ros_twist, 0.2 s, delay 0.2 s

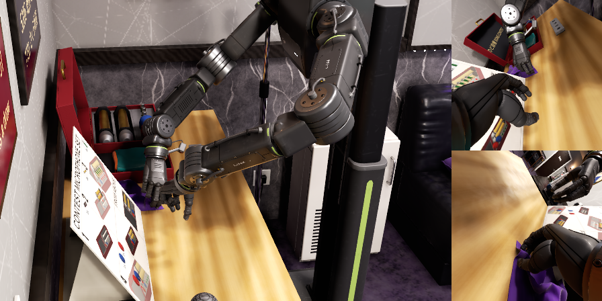R 508 106 14, 24 6 -97, -5 100 5, 13, tips 12 26 104, 20 53 105, 5 49 105, -8 34 55, -18 32 50. L 459 284 96, 0 0 -100, -44 90 0, 33, tips 13 -17 104, 20 -62 106, 5 -62 105, -8 -34 56, -18 -33 50. Base. Camera 612 1489 911, -18 -86 -47, -98 19 3

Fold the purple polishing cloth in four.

right_twist: {linear: {x: 0.000, y: 0.000, z: 0.000}, angular: {x: 0.00, y: 0.00, z: 0.00}}
right_gripper: {position: 0.000}
right_thumb: {thumb_x: 0.001, thumb_y: 0.016, thumb_z: 0.000}
right_index: {index_x: 0.000, index_y: -0.006, index_z: 0.001}
right_middle: {middle_x: 0.000, middle_y: -0.015, middle_z: 0.000}
right_ring: {ring_x: 0.000, ring_y: 0.000, ring_z: 0.000}
right_little: {little_x: 0.000, little_y: 0.000, little_z: 0.000}
left_twist: {linear: {x: 0.000, y: 0.000, z: 0.000}, angular: {x: 0.00, y: 0.00, z: 0.00}}
left_gripper: {position: 0.032}
left_thumb: {thumb_x: 0.000, thumb_y: 0.000, thumb_z: 0.000}
left_index: {index_x: 0.000, index_y: 0.000, index_z: 0.000}
left_middle: {middle_x: 0.000, middle_y: 0.000, middle_z: 0.000}
left_ring: {ring_x: 0.000, ring_y: 0.000, ring_z: 0.000}
left_little: {little_x: 0.000, little_y: 0.000, little_z: 0.000}
cmd_vel: {linear: {x: 0.000, y: 0.000}, angular: {z: 0.00}}
